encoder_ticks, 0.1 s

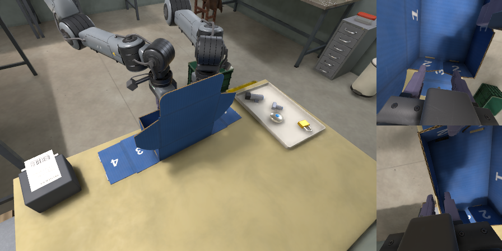R joints 24 -12 -18 75 -17 -101 -52, 528 -18 66, 1 0 -100, 100 0 1, 24. L joints 33 -9 -6 65 -27 -99 -54, 598 99 84, 2 0 -100, -100 1 -2, 57. Torso joints 487. Base. Camera 974 -210 555, -54 36 -76, 52 86 4
2318,1915,1838,2901,1858,898,1458,24,2428,1949,1979,2790,1742,919,1433,57,487,0,0,2048

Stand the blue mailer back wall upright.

2300,1924,1836,2963,1860,881,1468,24,2427,1951,1976,2769,1745,929,1433,58,486,0,0,2048
